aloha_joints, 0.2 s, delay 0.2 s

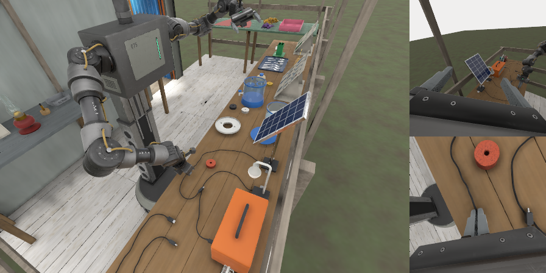R joints 59 38 -105 100 -38 -20 58, 416 -173 813, 6 35 -93, 99 -17 0, 3. L joints -23 75 58 117 -48 31 -113, 452 432 1371, 66 -73 -19, -74 -59 -32, 110. Torso joints 874. Camera 824 -646 1635, -39 62 -68, 87 50 -4
[-0.395, 1.307, 1.013, 2.050, -0.843, 0.548, -1.974, 1.00, 1.036, 0.670, -1.839, 1.752, -0.667, -0.341, 1.016, 0.02, 0.874]

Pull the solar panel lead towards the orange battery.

[-0.395, 1.307, 1.013, 2.051, -0.843, 0.548, -1.973, 1.00, 1.027, 0.570, -1.849, 1.709, -0.695, -0.334, 0.952, 0.00, 0.873]
